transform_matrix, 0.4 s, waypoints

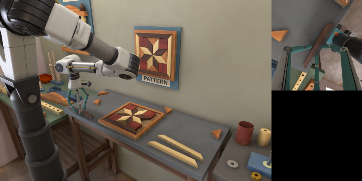R 298 96 23, -1 0 -100, -100 0 1, 41, tips 0 -28 199, 23 14 199, -23 14 199. Base. Camera -253 -787 563, 71 58 -40, 62 -78 -4
matrix: -0.005 -1.000 -0.005 0.298 -1.000 0.005 0.001 0.096 -0.001 0.005 -1.000 0.023; gripper: 0.041; thumb: 0.000 -0.028 0.199; index: 0.023 0.014 0.199; middle: -0.023 0.014 0.199
base: 0.000 0.000 0.000

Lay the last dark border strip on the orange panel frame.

matrix: -0.004 -1.000 -0.004 0.298 -1.000 0.004 0.002 0.096 -0.002 0.004 -1.000 0.015; thumb: 0.000 -0.027 0.199
